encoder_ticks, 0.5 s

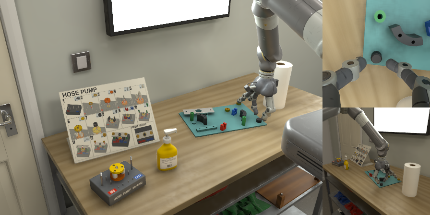R joints -7 59 -37 98 38 48 -64, 585 -195 880, 0 0 -100, 100 -10 0, 35, tips 0 -30 176, 30 123 159, 0 28 178, -30 124 157. Torso joints 875. Base. Camera -308 716 1535, 80 -38 -46, -44 -90 -1
1965,2715,1628,3167,2485,2597,1321,35,0,-30,176,30,123,159,0,28,178,-30,124,157,875,0,0,2048

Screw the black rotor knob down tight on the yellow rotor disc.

1977,2737,1645,3158,2504,2576,1318,36,0,-31,175,30,125,157,0,29,178,-30,124,157,875,0,0,2048
